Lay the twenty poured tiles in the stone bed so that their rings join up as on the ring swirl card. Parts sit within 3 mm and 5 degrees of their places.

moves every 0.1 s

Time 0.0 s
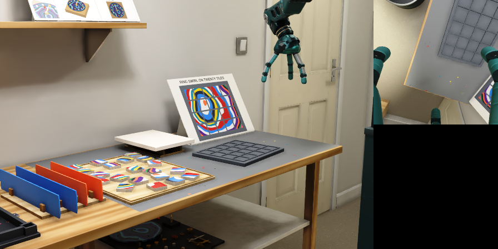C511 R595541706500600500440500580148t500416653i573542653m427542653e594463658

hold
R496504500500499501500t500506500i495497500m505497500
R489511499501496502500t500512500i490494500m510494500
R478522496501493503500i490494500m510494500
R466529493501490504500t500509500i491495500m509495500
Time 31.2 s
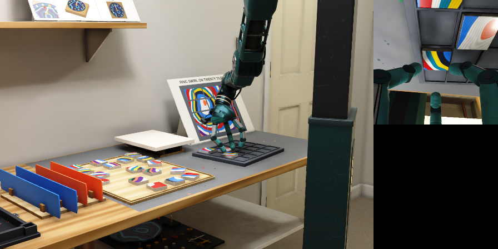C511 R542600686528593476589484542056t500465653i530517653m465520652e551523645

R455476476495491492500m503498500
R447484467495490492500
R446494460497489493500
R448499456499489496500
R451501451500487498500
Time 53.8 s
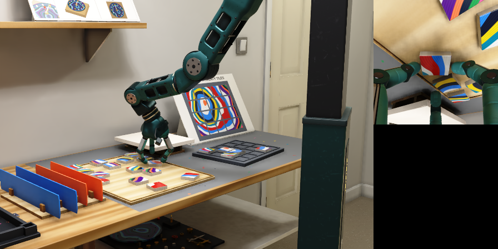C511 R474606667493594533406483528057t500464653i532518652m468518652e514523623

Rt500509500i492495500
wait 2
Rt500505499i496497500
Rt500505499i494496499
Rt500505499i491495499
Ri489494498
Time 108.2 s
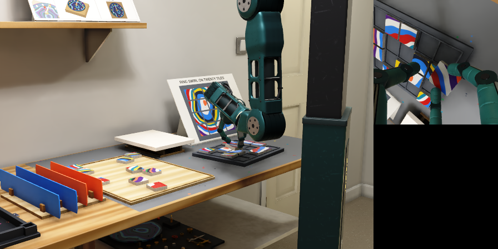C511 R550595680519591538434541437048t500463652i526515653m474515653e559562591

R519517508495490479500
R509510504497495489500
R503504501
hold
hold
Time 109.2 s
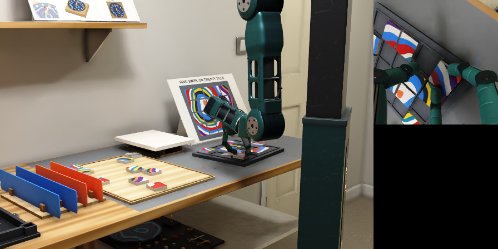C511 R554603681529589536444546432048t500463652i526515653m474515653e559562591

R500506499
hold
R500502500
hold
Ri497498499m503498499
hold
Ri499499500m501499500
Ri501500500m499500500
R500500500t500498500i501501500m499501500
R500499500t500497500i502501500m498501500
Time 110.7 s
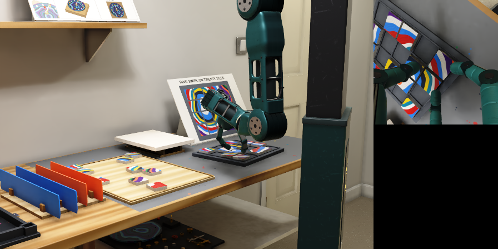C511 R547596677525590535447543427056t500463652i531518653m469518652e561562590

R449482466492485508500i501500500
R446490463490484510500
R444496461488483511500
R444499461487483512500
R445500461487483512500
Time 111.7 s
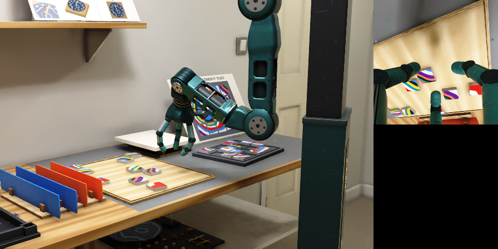C511 R493591638483598502490500400056t500464652i532518653m468518652e556563599

R447507458490484506500
R449514458491485506500
R453519462492486506500
R465519471493490505500
R477515481495493504500
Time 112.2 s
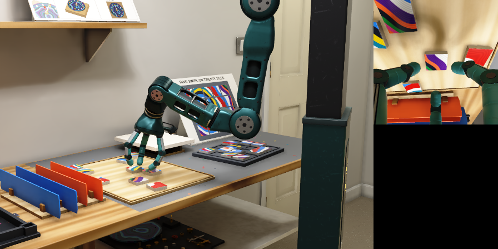C511 R466598615476595480518485403056t500464652i532518653m468518652e545562601

R489509490
hold
R499500500500500501500
hold
R500501500
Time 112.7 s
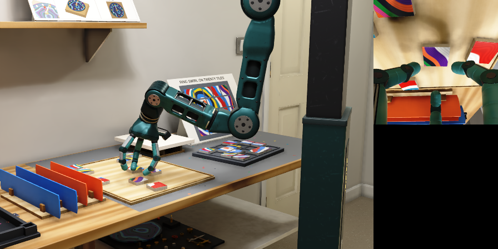C511 R463600613474594478522483404056t500464652i532518653m468518652e545562601

R500505500500501500500
R500509500500502501500
R500510500
R500510500
R500508500
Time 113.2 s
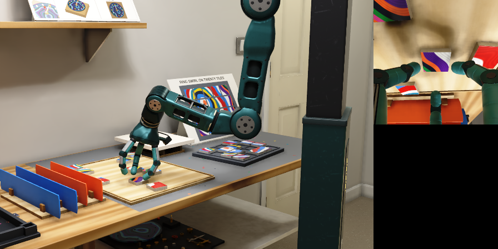C511 R463604613473594478520483404056t500464652i532518653m468518652e546562601

R500506501
hold
hold
hold
Rt500509500i492495500
hold
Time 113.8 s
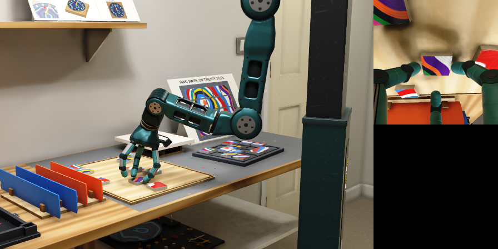C511 R463606613473594478520483404055t500465652i531518653m468518652e546562601

hold
Ri494496499
Rt500503501i493496499
Rt500504501i491495498
Rt500505500i490494497
Rt500506499i489493496
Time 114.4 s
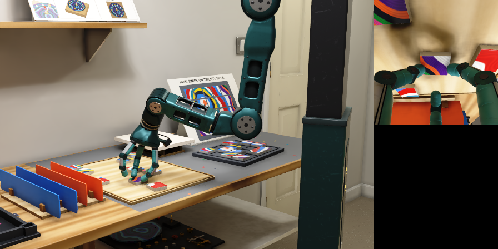C511 R463605613473594478520483403046t500472654i525514654m468518652e546562601

Rt500506498i488493495
Rt500507496i487492493
hold
hold
R500493501
R502485505500502499500
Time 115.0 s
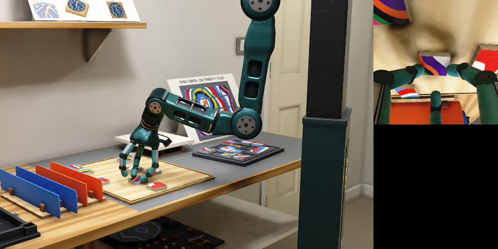C511 R463605613473594478520483403046t500470653i524514652m468518652e546562601

R510477519500507499500
R520473536500512499500
R528473549501516498500
R532476556501519497500
R535482559500520496500
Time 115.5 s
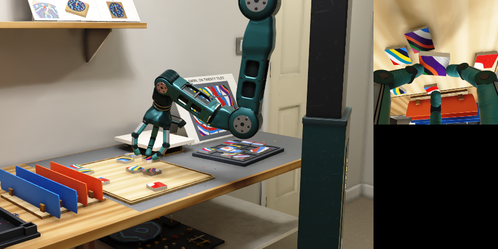C511 R474592632471595485498484401046t500470653i524514652m468518652e546562603

R536487560500520496500
R537492561500519496500
R538495561500519496500
R539498561500519496500
R540500560500519496500
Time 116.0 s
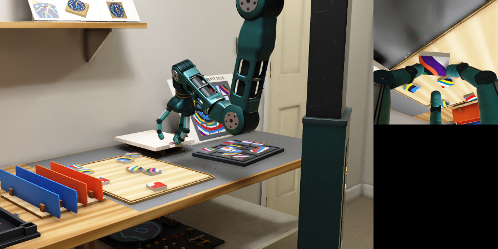C511 R493588664473596493464483408046t500470653i524514652m468518652e543561611

R541501561500519497500
R541501560500518498500
R541501559501518499500
R542500559502517499500
R542500559502516500500
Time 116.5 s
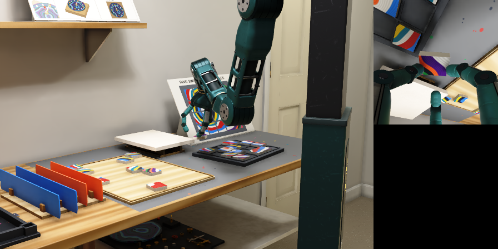C511 R514589695475597501436484425046t500470653i524514652m468518652e542558626

R543500559502516500500
R543502559502516501500
R543504558503515501500
R543507558504515501500
R542510556504514501500
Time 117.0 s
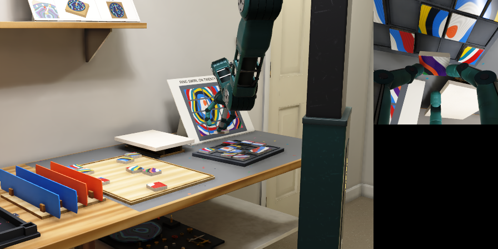C511 R536590725474596511419484444046t500470653i524514652m468518652e547549646

R540515552504513502500
R536518545504512503500
R527517532503510502500
R516513519503507502500
R507507509
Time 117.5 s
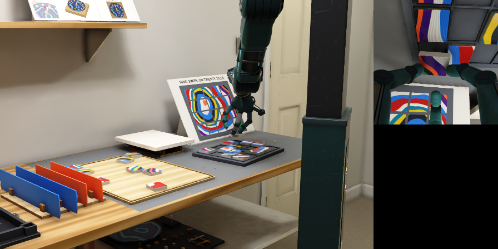C511 R552598746473594520410482459046t500470653i524514652m468518652e553537661

hold
hold
R499500500
R499501500
R499505498502498498500
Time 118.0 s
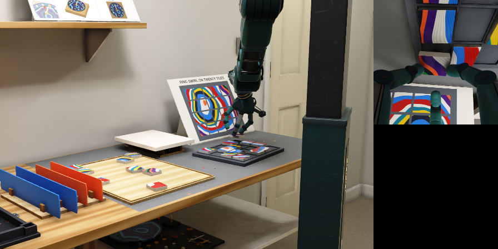C511 R552599747473594521410483460046t500470653i524514652m468518652e553536661

R498509496504497498500
R499511496504498498500
R500510499502499499500
R500509499
R500506500
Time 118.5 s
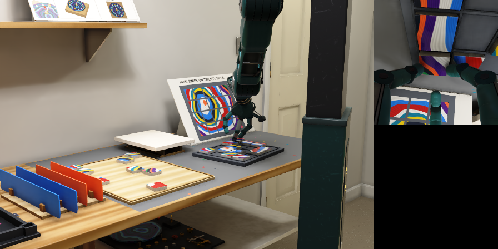C511 R552604746474594524411487457046t500470653i524514652m468518652e553539658

hold
hold
Rt500506499i500500501
Rt500509499i501500502
Rt500508499
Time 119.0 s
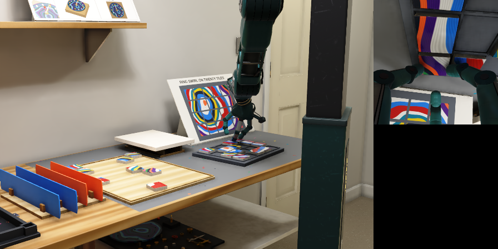C511 R552604746474593524411487457046t500471653i524514653m468518652e553539659

Rt500501500i499500500
Rt500498499i499499498
Rt500496499i500500498m499501500
R499499500t500497499i502501499m498501500
R499492500500499500500t500497500i503502500m497502500
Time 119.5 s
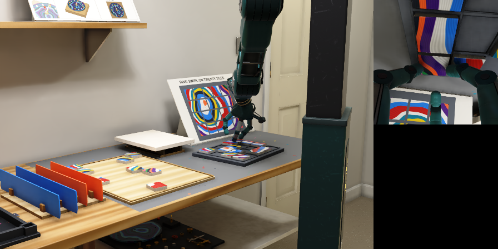C511 R552604745474594524411486457048t500468653i524514651m468519652e553539658

R495485499500496499500t500495500i505503500m497502500
R480479495498485494500i506503501m499501500
R462476491497473488500m501500500
R450479488498464484500m502499500
R445485487501460483500i502501500m503498500
